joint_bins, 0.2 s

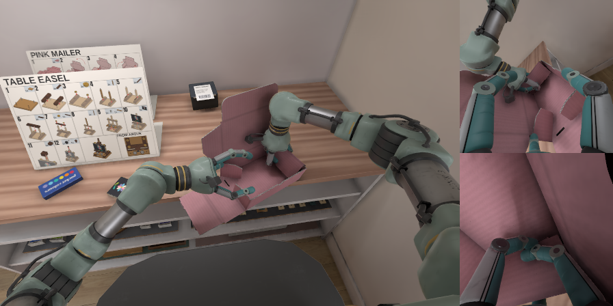R joints 70 33 -83 76 105 -98 104, 567 -226 803, 0 1 -100, 85 -53 0, 34, tips 0 -5 137, -17 -9 125, -37 35 149. L joints 29 22 -45 113 84 -52 57, 442 -94 935, 21 -94 -26, -95 -12 -30, 126, tips 0 55 150, 39 -22 150, -95 -61 127. Torso joints 372. Base. Head -8 49. Camera 101 -12 1404, 65 -9 -75, -14 -99 0

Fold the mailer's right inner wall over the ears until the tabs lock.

127 131 129 133 128 127 115 38 128 126 128 130 129 128 126 129 128 124 138 134 133 140 124 121 255 128 132 126 135 125 125 127 129 128 128 128 128 128 128 128
